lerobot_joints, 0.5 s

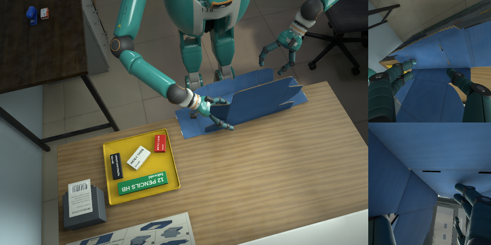R joints 43 40 -41 83 93 -45 -157, 531 -62 818, 27 78 -57, -96 17 -21, 100, tips 0 -59 145, 12 58 147, -12 58 147. L joints 47 72 -47 126 77 -51 -55, 409 143 910, 27 -54 -79, 49 79 -37, 67, tips 0 43 145, 12 -41 147, -12 -41 147. Torso joints 481. Base. Camera 1038 -294 1774, -48 5 -88, 22 97 -6
{"right_j1.pos": 43.3, "right_j2.pos": 40.3, "right_j3.pos": -41.3, "right_j4.pos": 83.3, "right_j5.pos": 93.1, "right_j6.pos": -44.7, "right_j7.pos": -157.4, "right_grip.pos": 79, "right_thumb_x.pos": 0.0, "right_thumb_y.pos": -59.0, "right_thumb_z.pos": 145.4, "right_index_x.pos": 11.5, "right_index_y.pos": 57.8, "right_index_z.pos": 146.5, "right_middle_x.pos": -11.5, "right_middle_y.pos": 57.6, "right_middle_z.pos": 146.9, "left_j1.pos": 47.0, "left_j2.pos": 72.0, "left_j3.pos": -47.3, "left_j4.pos": 125.9, "left_j5.pos": 76.8, "left_j6.pos": -51.0, "left_j7.pos": -55.4, "left_grip.pos": 53, "left_thumb_x.pos": 0.0, "left_thumb_y.pos": 43.2, "left_thumb_z.pos": 145.1, "left_index_x.pos": 11.5, "left_index_y.pos": -41.0, "left_index_z.pos": 146.7, "left_middle_x.pos": -11.5, "left_middle_y.pos": -40.9, "left_middle_z.pos": 146.5, "t1.pos": 480.9, "forward.pos": 0.0, "left.pos": 0.0, "turn_left.pos": 0.0}

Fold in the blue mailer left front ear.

{"right_j1.pos": 42.5, "right_j2.pos": 39.9, "right_j3.pos": -41.9, "right_j4.pos": 83.5, "right_j5.pos": 91.5, "right_j6.pos": -43.2, "right_j7.pos": -157.5, "right_grip.pos": 78, "right_thumb_x.pos": 0.0, "right_thumb_y.pos": -57.2, "right_thumb_z.pos": 146.5, "right_index_x.pos": 11.5, "right_index_y.pos": 59.0, "right_index_z.pos": 147.1, "right_middle_x.pos": -11.5, "right_middle_y.pos": 58.5, "right_middle_z.pos": 146.8, "left_j1.pos": 31.7, "left_j2.pos": 77.5, "left_j3.pos": -47.5, "left_j4.pos": 133.5, "left_j5.pos": 82.0, "left_j6.pos": -38.0, "left_j7.pos": -60.9, "left_grip.pos": 52, "left_thumb_x.pos": 0.0, "left_thumb_y.pos": 42.2, "left_thumb_z.pos": 145.1, "left_index_x.pos": 11.5, "left_index_y.pos": -41.0, "left_index_z.pos": 145.7, "left_middle_x.pos": -11.5, "left_middle_y.pos": -40.6, "left_middle_z.pos": 146.4, "t1.pos": 480.3, "forward.pos": 0.0, "left.pos": 0.0, "turn_left.pos": 0.0}
